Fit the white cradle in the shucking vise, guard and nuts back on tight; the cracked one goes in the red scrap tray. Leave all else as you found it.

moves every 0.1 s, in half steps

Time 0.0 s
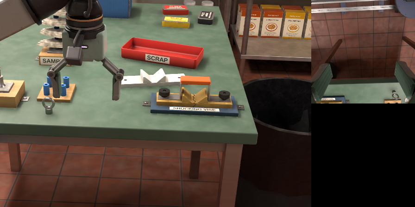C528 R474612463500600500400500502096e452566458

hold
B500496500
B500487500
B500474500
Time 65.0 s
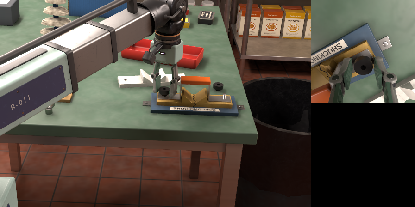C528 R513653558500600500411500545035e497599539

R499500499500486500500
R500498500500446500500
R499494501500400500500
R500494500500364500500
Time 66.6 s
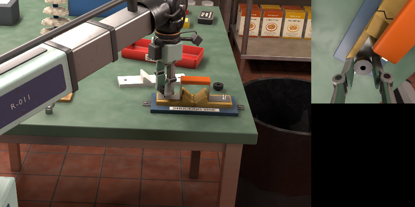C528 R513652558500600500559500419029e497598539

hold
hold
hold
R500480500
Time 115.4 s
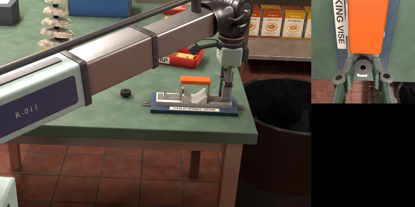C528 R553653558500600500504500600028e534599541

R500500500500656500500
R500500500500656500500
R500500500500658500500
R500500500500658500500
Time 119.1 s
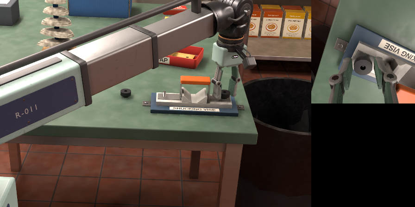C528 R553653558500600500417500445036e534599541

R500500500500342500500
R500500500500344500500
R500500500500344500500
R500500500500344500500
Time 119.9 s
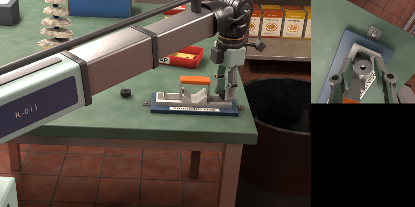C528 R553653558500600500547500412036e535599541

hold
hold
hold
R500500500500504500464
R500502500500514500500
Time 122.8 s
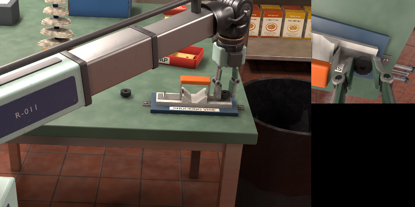C528 R553653558500600500598500519028e534599541

R500502500500656500500
R500502500500648500500
R500502500500606500500
R500502500500560500500
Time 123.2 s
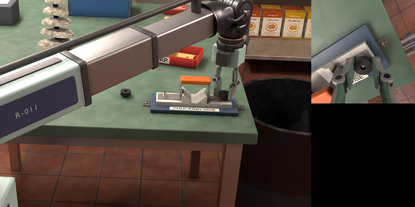C528 R553653558500600500584500446028e534599541

hold
hold
hold
hold
R500502500500496500510
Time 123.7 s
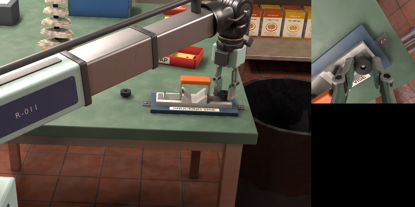C528 R553653558500600500581500441028e534599541

R500502500500486500507
R500502500500444500500
R500500500500398500500
R500498500500364500500
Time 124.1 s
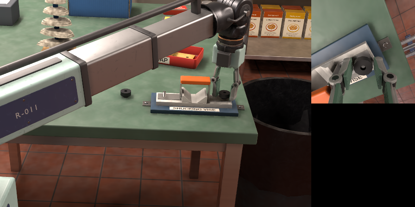C528 R553654557500600500593500463036e534600541

R500498500500350500500
R500500500500344500500
R500500500500344500500
R500500500500342500500
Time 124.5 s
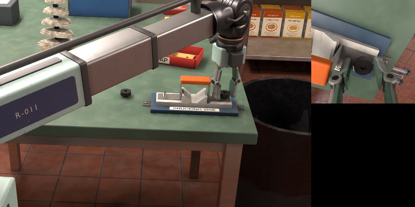C528 R553654558500600500588500547036e534599541

R500500500500344500500
R500500500500344500500
R500500500500344500500
R500500500500342500500
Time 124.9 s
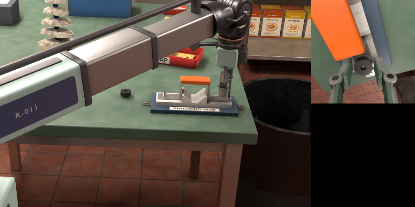C528 R553654558500600500519500598036e534599541

R500500500500342500500
R500500500500344500500
R500500500499344499500
R500500500499344499500
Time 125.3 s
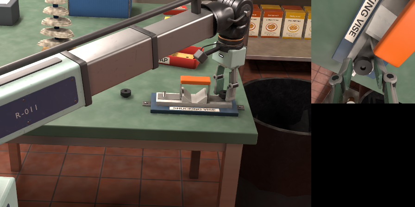C528 R553654557500600500435500576036e534599541

R500500500499342499500
R501500501500342500500
R500500500500344500500
R500500500500344500500
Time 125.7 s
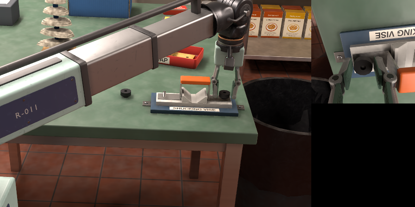C528 R553654558500600500400500497036e534599541

R500500500500344500500
R500500500500344500500
R500500500500344500500
R500500500499344499500
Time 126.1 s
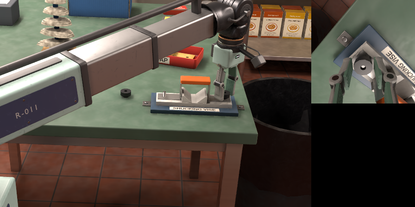C528 R553654558500600500439500421036e535599541

R500500500499342499500
R500500500500342500500
R500500500500350500500
R500500500500394500500
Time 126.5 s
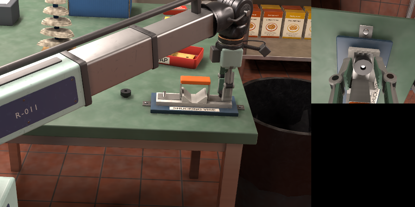C528 R553654558500600500524500403036e534599541

R500500500500442500500
R500500500500478500500
hold
hold
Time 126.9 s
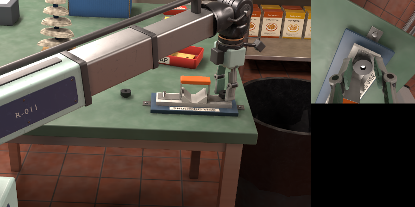C528 R553654558500600500548500412036e534599541

hold
R500500500500504500465
R500500500500514500500
R500500500500556500500
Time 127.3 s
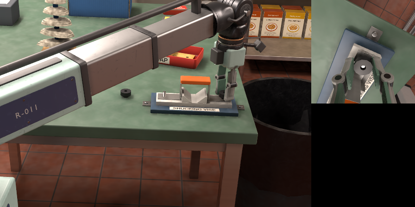C528 R553654558500600500544500410029e534599541

R500500500500600500500
R500500500500636500500
R500500500500650500500
R500500500500656500500
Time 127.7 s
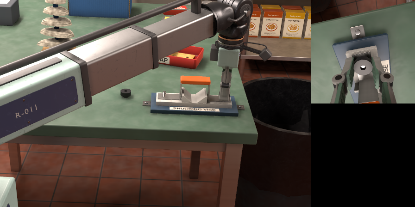C528 R553654558500600500472500404029e534599541

R500500500500656500500
R500500500500656500500
R500500500500656500500
R500500500500658500500
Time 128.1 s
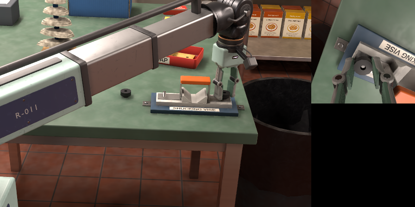C528 R553654558500600500408500461029e534599541

R500500500500658500500
R500500500500658500500
R500500500500656500500
R500500500500656500500
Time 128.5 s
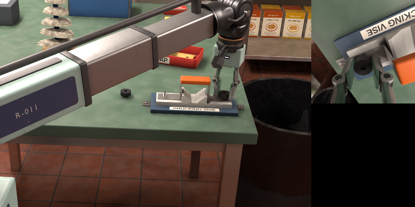C528 R553654558500600500412500548029e534599541

R500500500500656500500
R500500500500658500500
R500500500500658500500
R500500500500656500500
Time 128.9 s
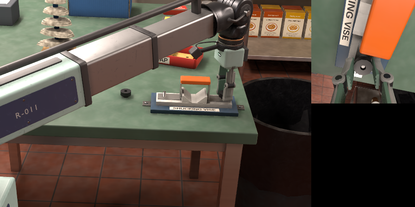C528 R553654558500600500482500598029e534599541

R500500500500656500500
R500500500500656500500
R500502500500658500500
R500502500500658500500
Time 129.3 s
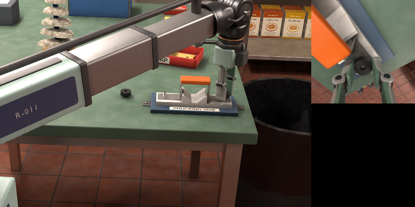C528 R553654558500600500565500576029e535600541

R500502500500658500500
R500500500500656500500
R500500500500656500500
R500500500500656500500
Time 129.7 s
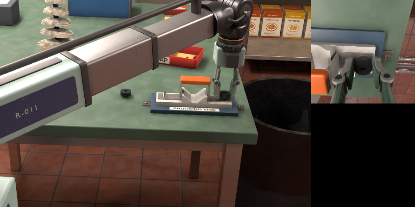C528 R553654558500600500600500497029e534600541

R500500500500648500500
R500500500500608500500
R500500500500560500500
hold
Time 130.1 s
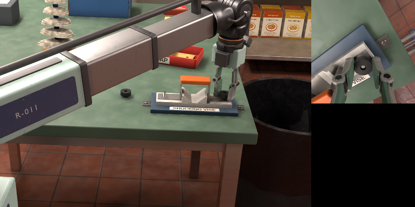C528 R553654558500600500582500443029e534600541

hold
hold
hold
R500500500500498500510
R500500500500486500507
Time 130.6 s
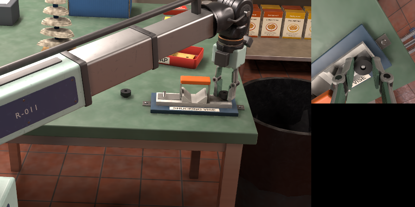C528 R553654558500600500582500442029e534600541

R500500500500446500500
R500500500500400500500
R500500500500366500500
R500500500500352500500
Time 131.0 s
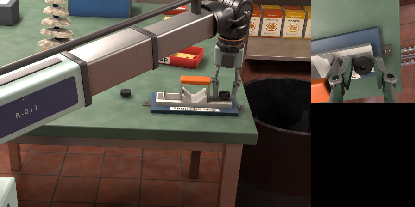C528 R553654558500600500600500493036e534600541

R500500500500346500500
R500500500500346500500
R500500500500344500500
R500500500500344500500
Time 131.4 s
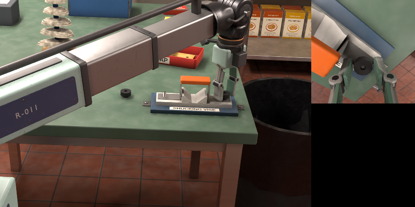C528 R553654558500600500569500573036e534600541

R500500500500344500500
R500500500500346500500
R500500500500346500500
R500500500500346500500
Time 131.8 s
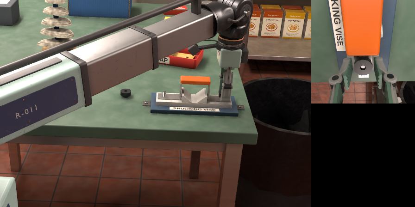C528 R553654558500600500488500599036e534600541

R500500500500344500500
R500500500500344500500
R500500500500344500500
R500500500500354500500
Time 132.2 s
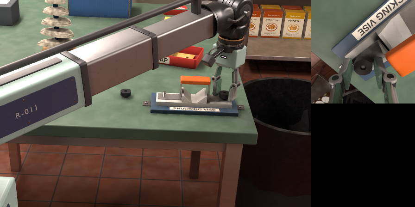C528 R553654558500600500415500553036e535600541

R500500500500394500500
hold
R500500500500478500500
hold
